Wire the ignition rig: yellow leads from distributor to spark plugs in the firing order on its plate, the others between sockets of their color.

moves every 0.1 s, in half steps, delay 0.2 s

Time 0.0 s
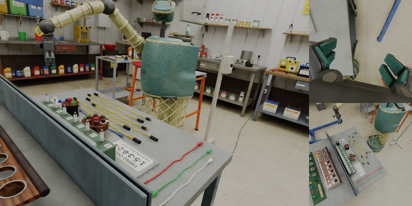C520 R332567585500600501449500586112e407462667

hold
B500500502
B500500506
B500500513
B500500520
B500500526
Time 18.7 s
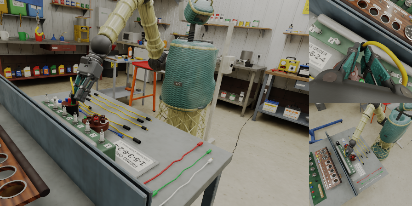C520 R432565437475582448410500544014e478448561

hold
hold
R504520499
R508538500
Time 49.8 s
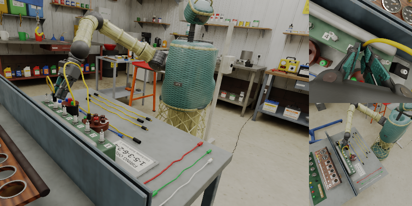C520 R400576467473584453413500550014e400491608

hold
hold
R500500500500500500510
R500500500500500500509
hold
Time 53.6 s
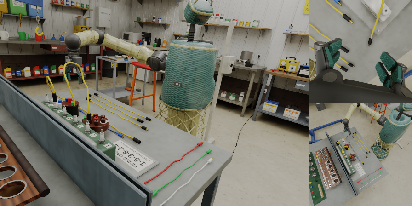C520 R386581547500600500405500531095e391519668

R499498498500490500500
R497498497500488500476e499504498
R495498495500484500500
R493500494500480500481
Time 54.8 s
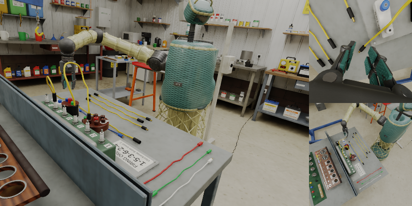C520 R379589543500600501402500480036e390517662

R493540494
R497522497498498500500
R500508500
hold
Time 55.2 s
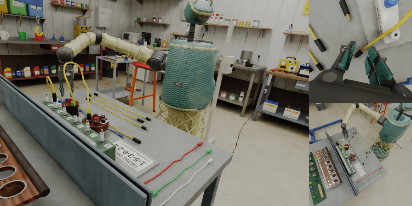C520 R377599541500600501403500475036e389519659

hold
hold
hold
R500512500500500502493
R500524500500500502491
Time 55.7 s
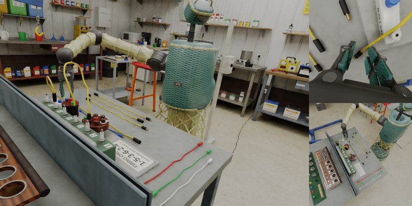C520 R377600541500600500403500475036e389519659

R500528500
R502526499
R502520499
R502514500
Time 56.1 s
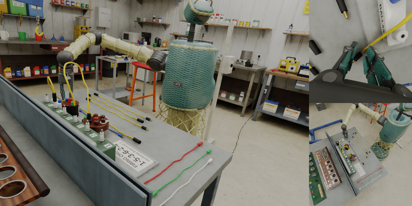C520 R377605541500600500403500475027e388520658

R502514500502500499473
hold
hold
R500512502
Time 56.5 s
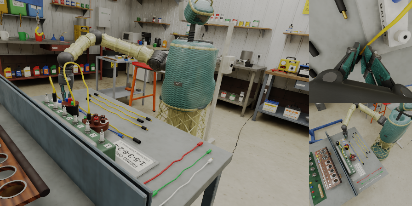C520 R377606541499600499403499475006e388520658

hold
hold
R498500501
R498486501e499508510
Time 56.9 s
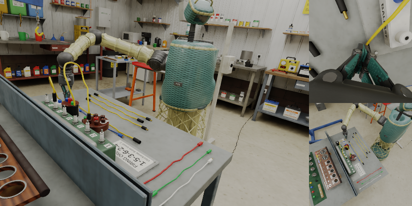C520 R377606541500600501403500475000e388519657

R500466500
R504454499
R504466499
hold
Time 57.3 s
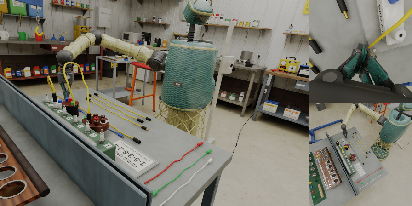C520 R377602541500600500403500475000e388520658

hold
hold
R500500500
hold
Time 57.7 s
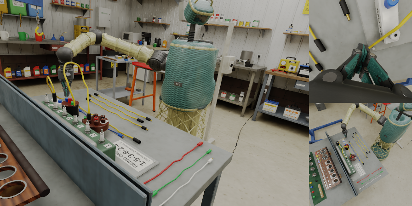C520 R377599541500600500403500475000e389519659

hold
R504496501500500500510
R503490503
R507480506500500500528
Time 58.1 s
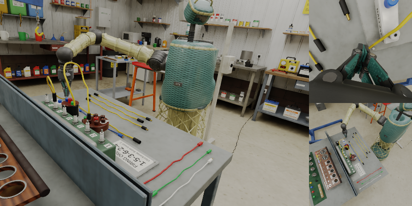C520 R377599541500600501403500475000e389519658

R512460511500504500500
R513442516500508500526
R512428519500514500500
R511424521500520500530
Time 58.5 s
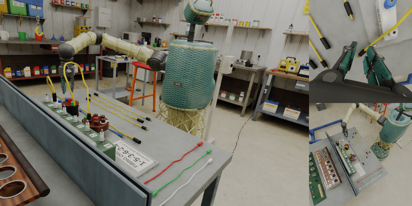C520 R379593543500600500403500477032e389519661

R511438523500522500500e504512526
R506462524500522500528e501522527
R504492524502518499500e497536520
R503512521502514499514e496544517
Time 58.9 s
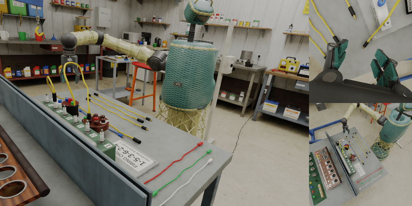C520 R381579548500600499400500491074e390520667

R502518515500510500500
R503510511500506500500
R503504505
hold
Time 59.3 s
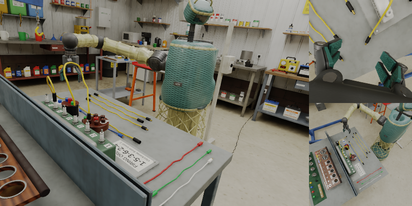C520 R381581552500600499400500501096e390529672

hold
hold
R500498498500498500491
R500500498500496500473
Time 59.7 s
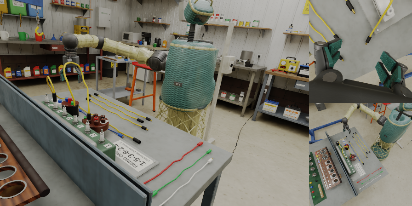C520 R381581552500600500400500502096e390529672

R501498496500494500500
R500498494500490500479
R498498493500486500500
R496500491500484500480
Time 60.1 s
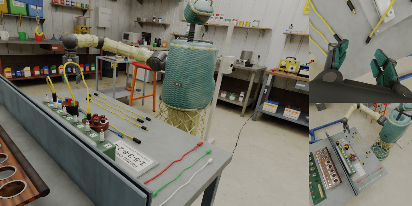C520 R381581552500600500400500498065e390529672

R495500486500476502500
R492504482500468502497
R491516477500464500500
R489528477500464500500
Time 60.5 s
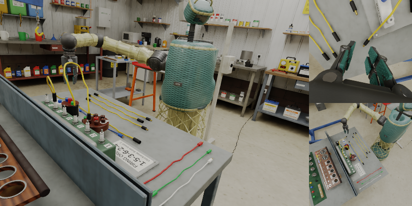C520 R379581549500600500402500482034e390526670

R489542479500472502500
R492554483500482502500
R493558486500490500500e494508482
R495552488e495508486
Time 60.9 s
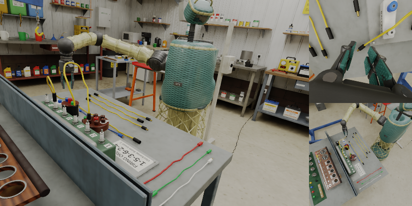C520 R377589545500600500409500460034e389522664

R498538491498498500500
R499520496
R500508498
hold
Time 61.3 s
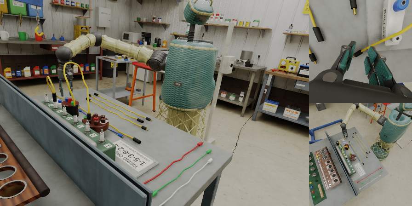C520 R376599542500600500410500456034e388523661

R502500500
hold
R502500500
R500510500
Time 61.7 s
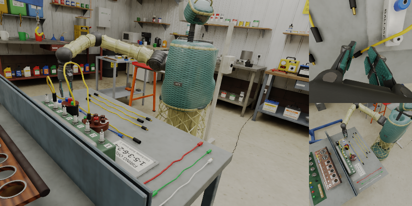C520 R376600542500600500410500456034e388523660

R500524500
R500530500500498502500
R500526500
R502520500500500500500
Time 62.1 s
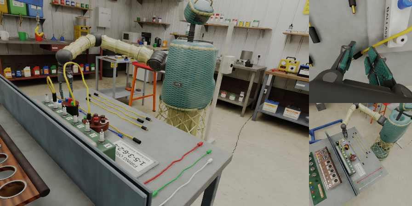C520 R375604542500600500410500456034e388523660

R502516500
R502514500502500499466
R502514500502500499500
hold
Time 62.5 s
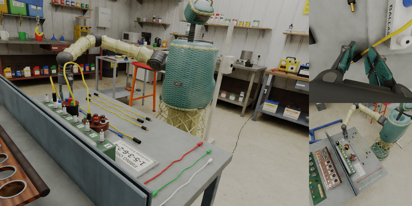C520 R375606542499600499410499456034e388524660

hold
hold
hold
R502500500
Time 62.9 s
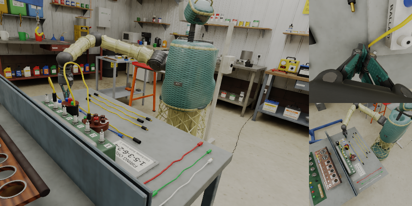C520 R375606542499600500410499456000e388523659

R502488500
R500468500
R502452500
R502464499
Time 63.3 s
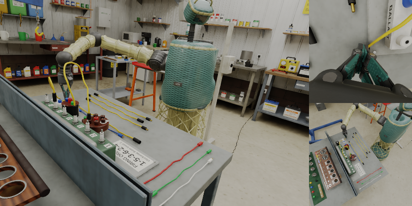C520 R375605542500600500410500456000e388523659

hold
hold
hold
hold
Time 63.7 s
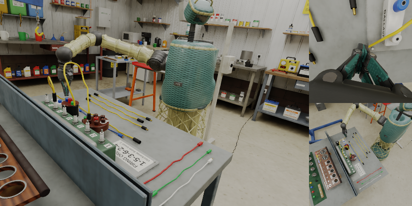C520 R375599542500600500410500456000e388522660

hold
R505490503500500500510
R508478508500502500528
R511460513500506500500
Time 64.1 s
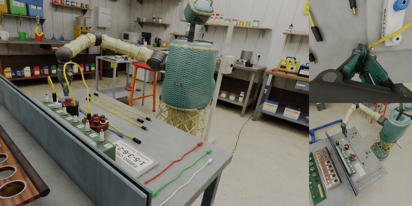C520 R375599542500600500410500456000e388522660

R514444516500512500537
R513428520500520500500
R513422522500528500530
R509438523502532500500
